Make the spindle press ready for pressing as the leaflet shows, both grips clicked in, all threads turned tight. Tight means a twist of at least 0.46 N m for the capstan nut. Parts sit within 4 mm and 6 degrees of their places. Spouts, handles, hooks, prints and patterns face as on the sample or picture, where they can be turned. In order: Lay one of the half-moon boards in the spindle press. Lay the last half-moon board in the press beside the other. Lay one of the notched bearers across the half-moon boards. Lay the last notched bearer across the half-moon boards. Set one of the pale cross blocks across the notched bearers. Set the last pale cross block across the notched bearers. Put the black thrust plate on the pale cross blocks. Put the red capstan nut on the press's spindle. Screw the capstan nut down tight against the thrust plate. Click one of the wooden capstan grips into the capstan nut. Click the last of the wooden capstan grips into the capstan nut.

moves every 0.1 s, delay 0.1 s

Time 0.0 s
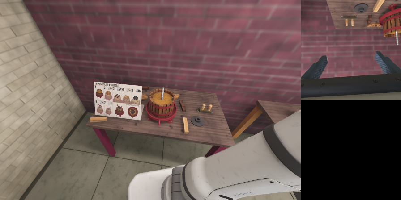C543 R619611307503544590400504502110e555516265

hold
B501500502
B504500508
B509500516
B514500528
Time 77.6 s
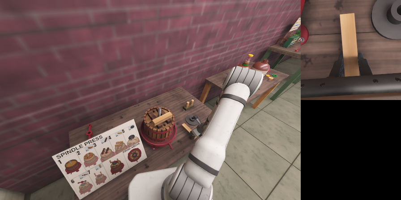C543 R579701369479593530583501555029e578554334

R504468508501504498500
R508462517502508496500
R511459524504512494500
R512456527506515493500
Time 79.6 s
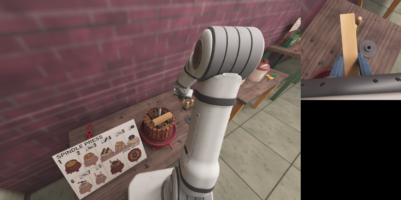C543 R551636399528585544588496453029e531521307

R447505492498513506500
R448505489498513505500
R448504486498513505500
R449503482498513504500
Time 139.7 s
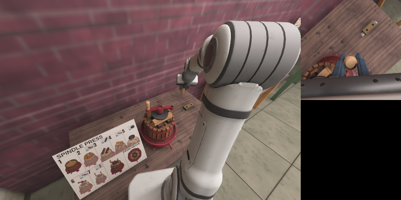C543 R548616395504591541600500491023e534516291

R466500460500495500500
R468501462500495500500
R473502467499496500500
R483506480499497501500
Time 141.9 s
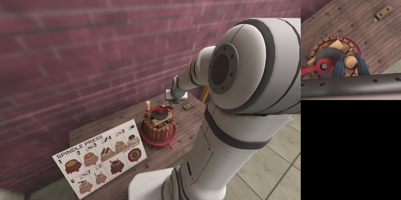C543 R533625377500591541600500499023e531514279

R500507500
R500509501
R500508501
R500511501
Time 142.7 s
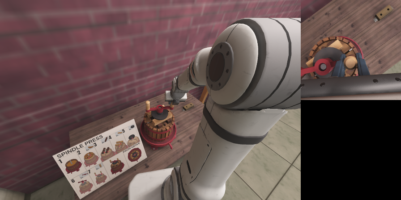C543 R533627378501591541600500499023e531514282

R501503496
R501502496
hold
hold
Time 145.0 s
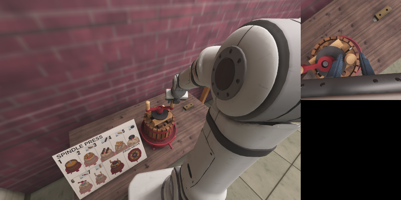C543 R533619375501591541600500499036e531513271

R500454488499500500540
R500454488499500500540
R500457489500500500540
R500468492500500500540
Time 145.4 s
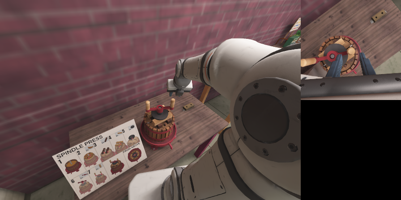C543 R533600370501591541600500499047e531514257

R500480495500500500540
R500491499500500500540
R500498500500500500540
hold
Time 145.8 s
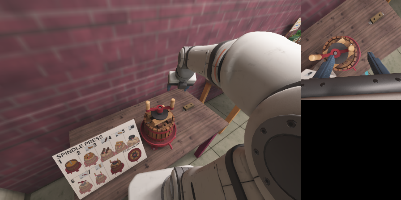C543 R533592368501591541600500499076e531514254

hold
R500500500
hold
hold
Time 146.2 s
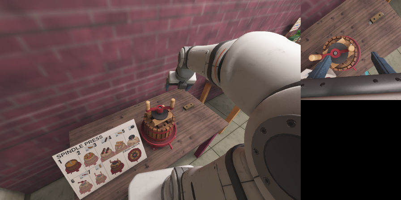C543 R533592368501591541600500499105e531514254

hold
hold
hold
hold
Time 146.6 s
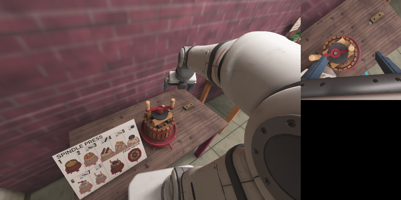C543 R533592368501591541600500499110e531514254

hold
hold
hold
hold
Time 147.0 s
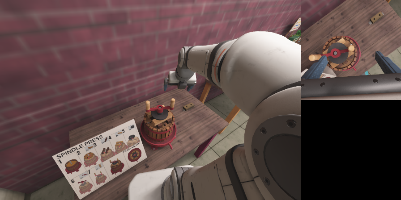C543 R533592368501591541600500499110e531514254

hold
hold
hold
hold
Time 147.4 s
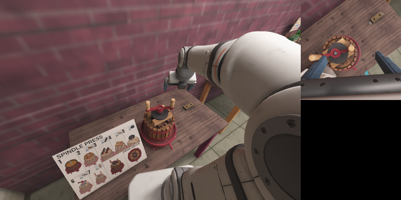C543 R533592368501591541600500499110e531514254

done
